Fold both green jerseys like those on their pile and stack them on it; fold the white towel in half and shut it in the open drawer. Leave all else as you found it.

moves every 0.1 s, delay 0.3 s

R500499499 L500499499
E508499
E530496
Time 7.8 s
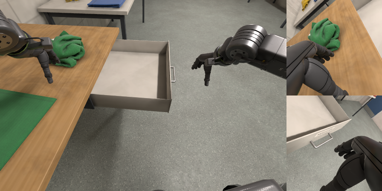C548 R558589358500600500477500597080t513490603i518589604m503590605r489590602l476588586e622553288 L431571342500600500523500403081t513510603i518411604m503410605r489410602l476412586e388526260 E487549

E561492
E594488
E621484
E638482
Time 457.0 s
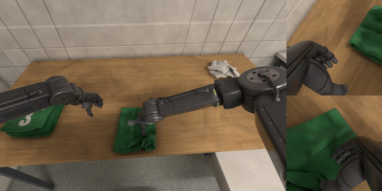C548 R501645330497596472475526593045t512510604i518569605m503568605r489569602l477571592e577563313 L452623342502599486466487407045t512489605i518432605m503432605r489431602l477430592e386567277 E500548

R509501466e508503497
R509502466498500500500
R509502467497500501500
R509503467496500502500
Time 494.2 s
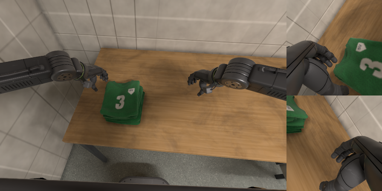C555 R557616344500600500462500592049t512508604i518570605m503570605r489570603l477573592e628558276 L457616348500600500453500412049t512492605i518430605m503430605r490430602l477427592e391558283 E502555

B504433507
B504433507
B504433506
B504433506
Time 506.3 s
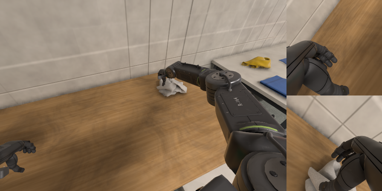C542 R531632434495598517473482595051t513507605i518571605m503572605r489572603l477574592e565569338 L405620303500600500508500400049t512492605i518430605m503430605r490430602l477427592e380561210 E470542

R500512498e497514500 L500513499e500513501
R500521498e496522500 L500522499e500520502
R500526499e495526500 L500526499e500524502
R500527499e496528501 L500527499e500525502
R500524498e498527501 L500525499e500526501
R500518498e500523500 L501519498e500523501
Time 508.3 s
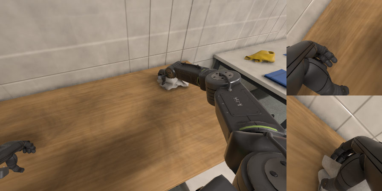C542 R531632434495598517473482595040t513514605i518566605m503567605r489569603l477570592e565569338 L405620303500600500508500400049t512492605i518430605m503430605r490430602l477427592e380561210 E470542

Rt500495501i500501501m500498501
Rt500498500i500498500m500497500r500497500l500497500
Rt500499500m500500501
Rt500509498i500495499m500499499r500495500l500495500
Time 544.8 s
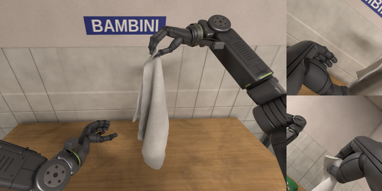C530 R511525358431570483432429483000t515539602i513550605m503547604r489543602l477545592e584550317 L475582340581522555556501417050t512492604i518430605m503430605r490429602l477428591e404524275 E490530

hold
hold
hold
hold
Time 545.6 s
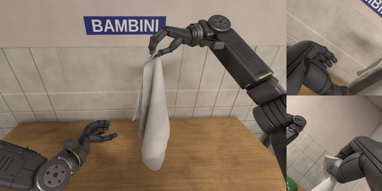C530 R511525358431570483432429483000t515539602i513550605m503547604r489543602l477545592e584550317 L475582340581522555556501417050t512492604i518430605m503430605r490429602l477428591e404524275 E490530

L497500498500502500500t500498500i500501500m500502500r500502500l500501500
L495501498500503500500t500495500i500502500m500501500e488507494
L492502498500506501500t500498500i500501500e480513489
L490503498500508501500e475517485
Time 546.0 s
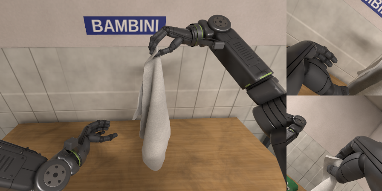C530 R511525358431570483432429483000t515539602i513550605m503547604r489543602l477545592e584550317 L475582340581522554555501417049t512492604i518430605m503430605r490429602l477428591e404524275 E490530

L487504498500511501500e470522480
L485505498499512501500t500502500e468526476
L484505497499513501500e469530474
L484505497499513501500i500499500r500499500e472533474
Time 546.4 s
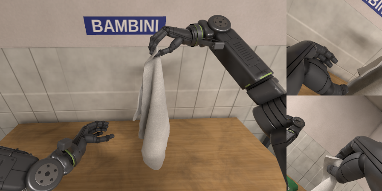C530 R511525358431570483432429483000t515539602i513550605m503547604r489543602l477545592e584550317 L472583339585523548549501413046t512489604i518431605m503431605r490431602l477429591e399527272 E490530

L485505497500513501500e473535474
L485505498500512501500l500499500e477538476
L485505498500512501500
L485505498500512501500
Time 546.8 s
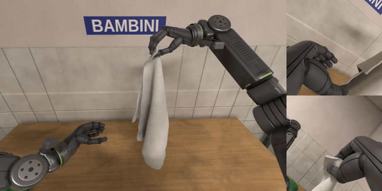C530 R511525358431570483432429483000t515539602i513550605m503547604r489543602l477545592e584550317 L467585338591524533534500406048t512491604i518431605m503431605r490430602l477429591e386540261 E490530

L488504498e488534482
L492502499e494525490
L500500498500504500500m500499500e496525495
L501500498500507500500e498541492
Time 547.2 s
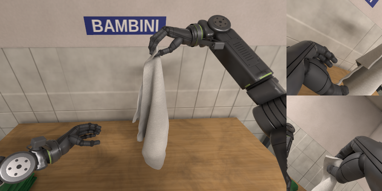C530 R511525358431570483432429483000t515539602i513550605m503547604r489543602l477545592e584550317 L463587338595525520520500402048t512491604i518430605m503431605r490430602l477428591e380553253 E490530

L493502499500507501500
L488503499500505501500e500548486
L489501498500503500500e501534489
L494500498500502500500
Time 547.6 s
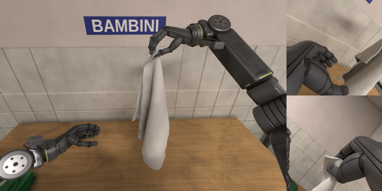C530 R511525358431570483432429483000t515539602i513550605m503547603r489543602l477545592e584550317 L462588337596526513514500401048t512491604i518430605m503430605r490430602l477428591e379565250 E490530

hold
hold
hold
hold
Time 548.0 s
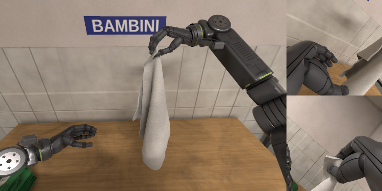C530 R511525358431570483432429483000t515539602i513550605m503547604r489543602l477545592e584550317 L459589337596526510511500401048t512491604i518430605m503430605r490430602l477428591e379573246 E490530

hold
hold
hold
hold
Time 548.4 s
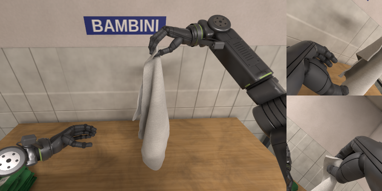C530 R511525358431570483432429483000t515539602i513550605m503547604r489543602l477545592e584550317 L459589337596526510511500401048t512491604i518430605m503430605r490430602l477428591e379573246 E490530

hold
hold
hold
hold
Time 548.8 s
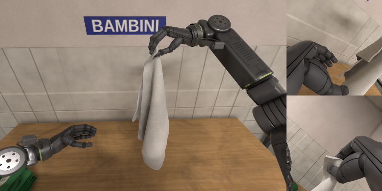C530 R511525358431570483432429483000t515539602i513550605m503547603r489543602l477545592e584550317 L459589337596526510511500401048t512491604i518430605m503430605r490430602l477428591e379573246 E490530

hold
hold
hold
hold
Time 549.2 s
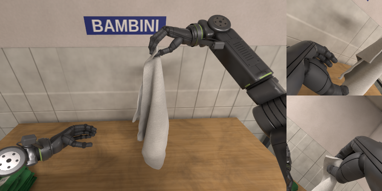C530 R511525358431570483432429483000t515539602i513550605m503547604r489543602l477545592e584550317 L459589337596526510511500401048t512491604i518430605m503430605r490430602l477428591e379573246 E490530

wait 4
L503500498
L507502496499502501500e502504504
L512503494497503502500e503505506
L516506492496504503500e504508507
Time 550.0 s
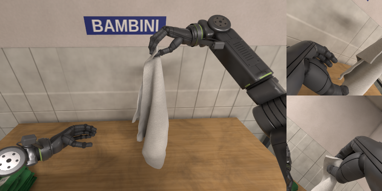C530 R511525358431570483432429483000t515539602i513550605m503547604r489543602l477545592e584550317 L459589337596526510511500401048t512491604i518430605m503430605r490430602l477428591e379573246 E490530

L519508491495503504500e505508509
L520509492494501506500e506510510
L520509495494499507500e506511511
L517507499496495507500e508513512
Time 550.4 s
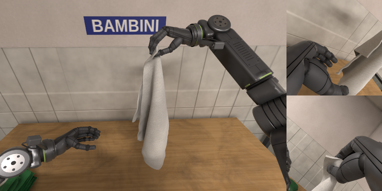C530 R511525358431570483432429483000t515539602i513550605m503547603r489543602l477545592e584550317 L464591335595529505507496400048t512491604i518430605m503430605r490430602l477428591e380575248 E490530

L514505504498491505500e508513512
L511499508500487503500e508512511
L508493512502485500500e508512511
L505486514505483497500e508512510
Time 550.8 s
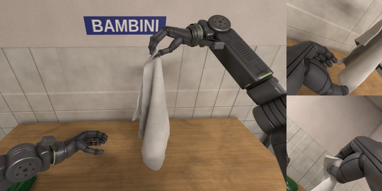C530 R511525358431570483432429483000t515539602i513550605m503547603r489543602l477545592e584550317 L469594335593537507511491401048t512491604i518430605m503430605r490430602l477428591e382579252 E490530

L502481514507483495500e508512509
L501477512508484493500e508511508
L500476510509486492500e507509507
L500480507508489492500e505508505
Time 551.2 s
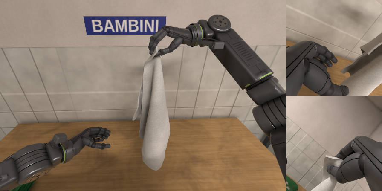C530 R511525358431570483432429483000t515539602i513550605m503547603r489543602l477545592e584550317 L471592339590536523527493404048t512491604i518430605m503430605r490430602l477428591e384582254 E490530

L499485504506493494500e504507503
L499492501503496496500e503504502
L500496499
hold
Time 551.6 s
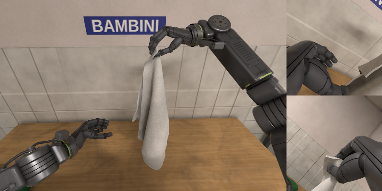C530 R511525358431570483432429483000t515539602i513550605m503547603r489543602l477545592e584550317 L471583344588524541543500409048t512491604i518430605m503430605r490430602l477428591e386585257 E490530

hold
hold
hold
L502499499501498500500
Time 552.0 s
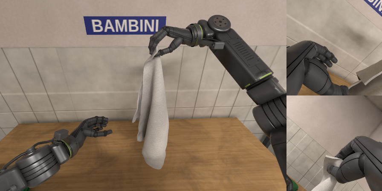C530 R511525358431570483432429483000t515539602i513550605m503547603r489543602l477545592e584550317 L471582344588522543544500410048t512491604i518430605m503430605r490430602l477428591e386586257 E490530

L505499499501496500500
L508498499501494499500
L510497499501492499500m500501500l500501500
L513497498501490498500
L514497498502488498500r500501500
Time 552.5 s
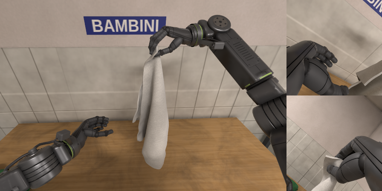C530 R511525358431570483432429483000t515539602i513550605m503547603r489543602l477545592e584550317 L472582344586522545546500411048t512491604i518430605m503430605r490430602l477428591e387587257 E490530

L515496498502487498500
L515496499502487498500t500498500i500501500
L516496498502487498500t500499500e528518520
L516497498502487498500
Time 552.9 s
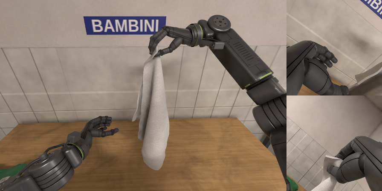C530 R511525358431570483432429483000t515539602i513550605m503547603r489543602l477545592e584550317 L476581345580519557558501419048t512491604i518430605m503431605r490430602l477429591e394595263 E490530

L515496499502488498500
L513496499502489498500e531519514
L510497499502491498500e528519509
L508498498501493498500e524517505
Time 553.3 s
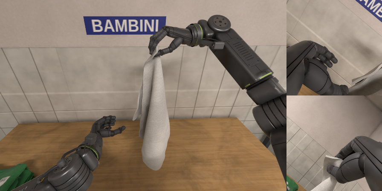C530 R511525358431570483432429483000t515539602i513550605m503547603r489543602l477545592e584550317 L481580345570516569570501429047t512490604i518431605m503431605r490431602l477429591e404601269 E490530

Le515510502
hold
hold
hold
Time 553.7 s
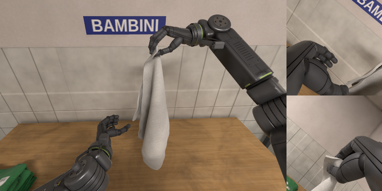C530 R511524358431570483432429483000t515539602i513550605m503547603r489543602l477545592e584550317 L484579345564514576576500435047t512490604i518431605m503431605r490431602l477429591e412607272 E490530

hold
hold
hold
hold
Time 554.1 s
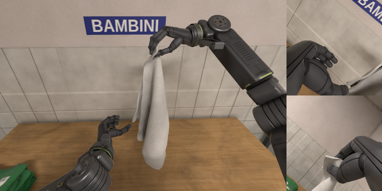C530 R511525358431570483432429483000t515539602i513550605m503547603r489543602l477545592e584550317 L484579345564514576577500436047t512490604i518431605m503431605r490431602l477429591e413607272 E490530

L501499500l500501500e504503500
L504500503r500501500e509506501
L507501506t500495500i500503500m500501500e513508502
L509502508t500498500i500502500m500502500r500502500l500501500e516509502
L511501509t500494500i500503500e520512502
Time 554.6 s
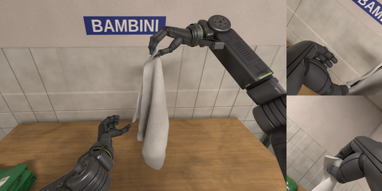C530 R511525358431570483432429483000t515539602i513550605m503547604r489543602l477545592e584550317 L485579345564514576576500436047t512490604i518431605m503431605r490431602l477429591e414608272 E490530

L511501511t500501500i500501500m500502500l500502500e524514501
L512502511t500501500e527515500
L512502512t500501500m501500500r500501500e527514500
L512502511m500501500e523509502
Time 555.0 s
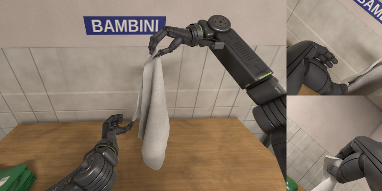C530 R511525358431570483432429483000t515539602i513550605m503547604r489543602l477545592e584550317 L488580349564514576576500435041t512486604i518434605m503432605r490432602l477430591e420612272 E490530

L511502510r500501500e517503504
L509501507
L506500505
L503500502
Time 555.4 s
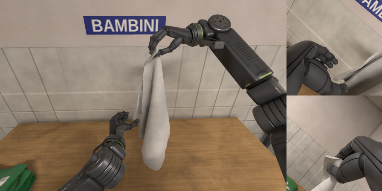C530 R511524358431570483432429483000t515539602i513550605m503547604r489543602l477545592e584550317 L492581353564514576576500435041t512487604i518434605m504433605r490433602l477432591e428615273 E490530

hold
hold
L499499499
hold
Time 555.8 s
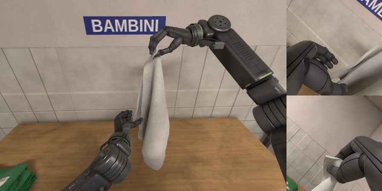C530 R511525358431570483432429483000t515539602i513550605m503547604r489543602l477545592e584550317 L494581356564514576576500436041t512487604i518434605m503434605r490433602l477432591e430615274 E490530

hold
hold
hold
L498499498
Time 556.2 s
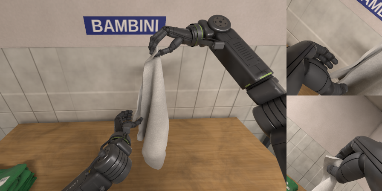C530 R511525358431570483432429483000t515539602i513550605m503547604r489543602l477545592e584550317 L494581356564514576576500436041t512487604i518434605m503434605r490433602l477432591e430615274 E490530

hold
hold
hold
hold
hold
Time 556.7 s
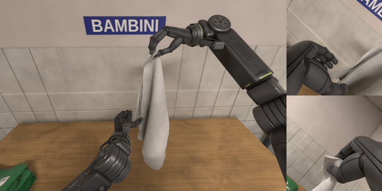C530 R511525358431570483432429483000t515539602i513550605m503547604r489543602l477545592e584550317 L494581356564514576576500436041t512487604i518434605m503434605r490433602l477432591e430615274 E490530

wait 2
Lt500498500i500502500m500502500r500502500l500503500
Lt500496500m500501500r500503500
Lt501486498i500507499m500504499
Lt500498500i500501500m500501500
